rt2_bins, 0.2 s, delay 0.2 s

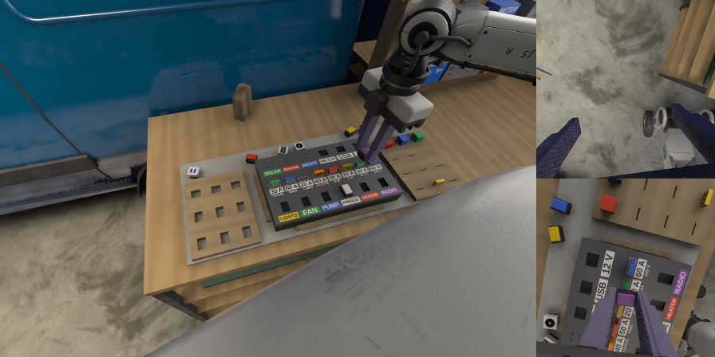R 364 -409 100, 1 0 -100, -99 11 -1, 28. L 349 400 276, 0 0 -100, 20 -98 0, 128. Base. Head -28 53. Camera 135 -35 504, 53 -28 -80, -47 -88 0

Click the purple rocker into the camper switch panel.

0 114 124 119 127 129 122 254 128 128 128 128 128 128 0 128 128 128 128 128
